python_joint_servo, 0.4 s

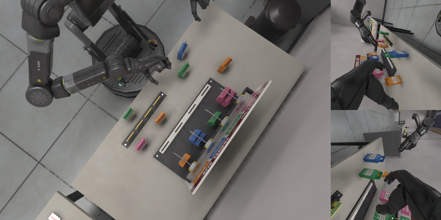R joints 12 48 -43 130 31 -42 -47, 381 -106 187, 75 2 -66, -2 100 0, 70, tips 15 4 124, 24 89 125, 6 89 125, -9 40 66, -21 39 59. L joints 6 81 -36 130 67 -20 -60, 358 242 202, 66 0 -75, 0 100 0, 96, tips 15 12 123, 24 -106 124, 7 -107 125, -10 -40 65, -21 -39 59. Torso joints 393. Base. Camera 572 -341 1302, -8 11 -99, 80 60 0
right.servo_j([0.211, 0.841, -0.742, 2.272, 0.536, -0.738, -0.817])
right.gripper.move(0.070)
right.move_thumb(0.015, 0.004, 0.124)
right.move_index(0.024, 0.089, 0.125)
right.move_middle(0.006, 0.089, 0.125)
right.move_ring(-0.009, 0.040, 0.066)
right.move_little(-0.021, 0.039, 0.059)
left.servo_j([0.098, 1.413, -0.628, 2.266, 1.164, -0.356, -1.051])
left.gripper.move(0.096)
left.move_thumb(0.015, 0.012, 0.123)
left.move_index(0.024, -0.106, 0.124)
left.move_middle(0.007, -0.107, 0.125)
left.move_ring(-0.010, -0.040, 0.065)
left.move_little(-0.021, -0.039, 0.059)
torso.move(0.393)
base.move(0.000, 0.000, 0.000)

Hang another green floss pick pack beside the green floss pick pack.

right.servo_j([0.038, 1.232, -0.680, 2.258, 0.687, -0.342, -0.844])
right.move_thumb(0.015, 0.005, 0.124)
right.move_index(0.024, 0.090, 0.125)
right.move_middle(0.006, 0.090, 0.125)
right.move_ring(-0.010, 0.040, 0.065)
right.move_little(-0.022, 0.040, 0.059)
left.servo_j([0.098, 1.414, -0.628, 2.266, 1.164, -0.355, -1.051])
left.move_thumb(0.016, 0.012, 0.123)
left.move_middle(0.007, -0.106, 0.125)
left.move_ring(-0.010, -0.040, 0.066)
left.move_little(-0.021, -0.039, 0.060)
